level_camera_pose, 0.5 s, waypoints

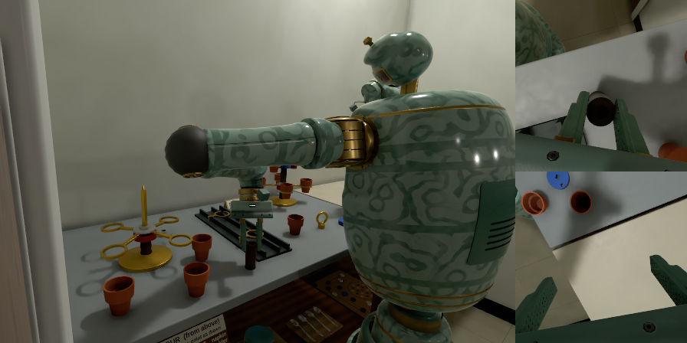R 467 91 1202, 0 100 1, -50 -1 87, 110. L -3 344 703, 5 94 -33, -99 -1 -15, 29. Base. Camera 408, 1 20 98, 100 -4 0
R617523550500600501450499587110 L499586426505594467401499485029 B500500500

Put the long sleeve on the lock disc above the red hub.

L492576426496594467400499509000
